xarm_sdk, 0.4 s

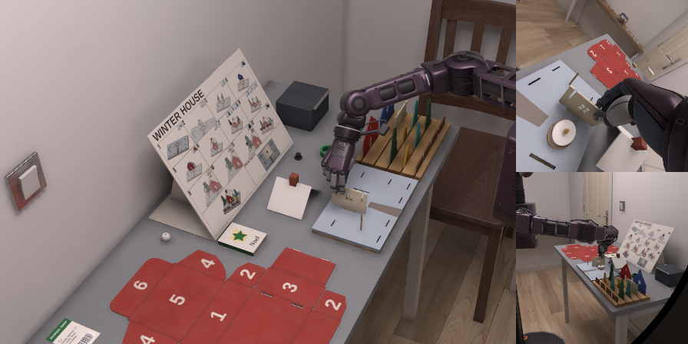R 483 92 78, -1 5 -100, -31 95 4, 0, tips 12 34 104, 19 46 105, 5 45 105, -8 36 47, -18 36 43. Base. Camera -381 1155 1242, 57 -53 -63, -71 -71 -5
arm.set_servo_cartesian([483.0, 92.2, 78.3, 177.4, 0.5, -162.1])
arm.set_gripper_position(0)
arm.move_thumb(12.5, 34.3, 104.1)
arm.move_index(19.4, 45.6, 105.4)
arm.move_middle(4.6, 45.4, 104.9)
arm.move_ring(-8.5, 35.9, 47.1)
arm.move_little(-18.5, 35.5, 42.8)
base.move(0.0, 0.0, 0.0)

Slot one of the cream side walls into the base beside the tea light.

arm.set_servo_cartesian([483.2, 92.6, 71.2, 177.4, 0.5, -162.1])
arm.move_thumb(13.7, 45.9, 100.0)
arm.move_index(18.3, 39.6, 103.1)
arm.move_middle(4.4, 39.6, 102.1)
arm.move_ring(-8.7, 35.3, 46.7)
arm.move_little(-18.2, 35.5, 42.9)
